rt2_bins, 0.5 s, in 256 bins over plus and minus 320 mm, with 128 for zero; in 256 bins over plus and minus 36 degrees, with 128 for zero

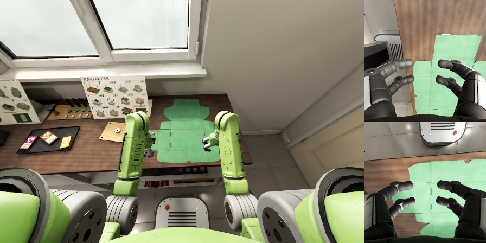R 402 -181 101, 0 0 -100, 0 100 0, 43, tips 18 -29 131, 18 30 130, -18 30 130, -18 -29 130. L 400 179 101, 0 0 -100, 100 0 0, 44, tips 18 30 131, 18 -30 130, -18 -30 130, -18 30 130. Base. Head 0 54. Camera 105 -3 765, 59 0 -81, 0 -100 0

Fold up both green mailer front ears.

0 128 128 128 128 128 128 167 128 128 128 128 128 128 128 128 128 128 128 128 128 128 128 128 128 128 167 128 128 128 128 128 128 128 128 128 128 128 128 131 111 127 128 128
